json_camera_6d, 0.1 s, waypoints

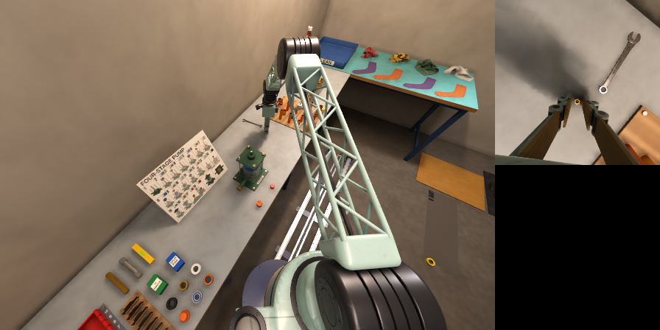R 138 -260 1328, 0 58 82, 8 -82 57, 29. Base. Head -2 55. Camera 1761, 0 -58 -82
{"arm": {"position": [0.138, -0.260, 1.328], "rotation": [-0.996, -0.068, 0.050, 0.085, -0.815, 0.573], "gripper": 0.029}, "base": [0.000, 0.000, 0.000], "head": [-0.038, 0.955]}

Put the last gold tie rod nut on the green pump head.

{"arm": {"position": [0.138, -0.260, 1.328], "rotation": [-0.996, -0.074, 0.055, 0.092, -0.812, 0.576], "gripper": 0.000}, "base": [0.000, 0.000, 0.000], "head": [-0.027, 0.955]}
